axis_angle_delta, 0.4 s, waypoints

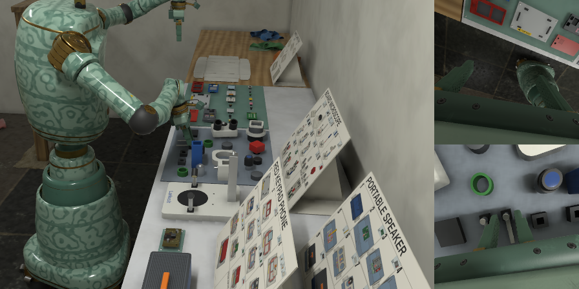R 465 -113 35, 30 -4 -95, -14 -99 0, 28. L 438 457 294, 0 0 -100, 0 -100 0, 110. Base. Camera 388 -1740 826, 10 89 -44, 99 -10 3

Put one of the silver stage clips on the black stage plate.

right position: 0.2 0.0 -0.7; rotation: 0.59 -0.78 0.19 0.1
left position: 0.0 0.0 0.0
base: 0.0 0.0 0.0
